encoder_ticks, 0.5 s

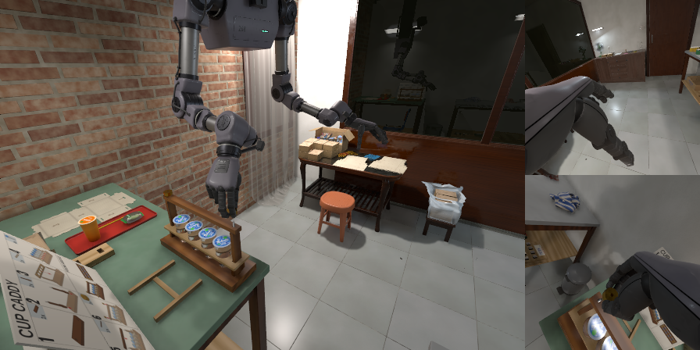R joints -10 11 94 -23 -65 67, 389 -419 1043, 0 1 -100, 55 -83 0, 21, tips 15 28 124, 22 63 125, 5 65 125, -12 43 56, -28 40 51. L joints -14 10 88 -22 -22 69, 457 353 1050, 44 -22 -87, -75 -62 -23, 96, tips 15 12 123, 26 -105 124, 5 -106 125, -16 -106 122, -40 -102 103. Torso joints 783. Base. Camera 825 -750 1380, -64 66 -40, 73 69 -3
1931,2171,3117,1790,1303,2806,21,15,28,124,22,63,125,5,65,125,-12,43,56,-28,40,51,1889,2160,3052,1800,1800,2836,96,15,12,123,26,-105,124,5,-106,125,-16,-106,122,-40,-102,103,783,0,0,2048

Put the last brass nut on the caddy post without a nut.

1935,2167,3086,1781,1329,2817,7,17,45,118,21,56,123,5,55,122,-12,42,56,-27,40,51,1889,2160,3052,1800,1800,2836,96,15,12,123,26,-105,124,5,-106,125,-16,-106,122,-40,-102,103,783,0,0,2048
